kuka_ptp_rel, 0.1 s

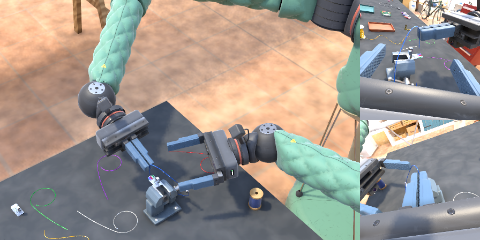R joints 101 59 -107 96 -4 45 95, 840 -230 923, 15 97 -20, 98 -17 -8, 2. L joints 94 23 -101 115 0 -59 -83, 784 -190 904, 83 -54 -11, -54 -84 0, 110. Torso joints 442. Camera 1305 328 1724, -52 -51 -68, -70 71 0

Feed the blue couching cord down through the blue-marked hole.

R: PTP_REL {A1 -0.17, A2 0.02, A3 0.16, A4 0.04, A5 0.13, A6 -0.15, A7 -0.26}
R: GRIP(5.7)
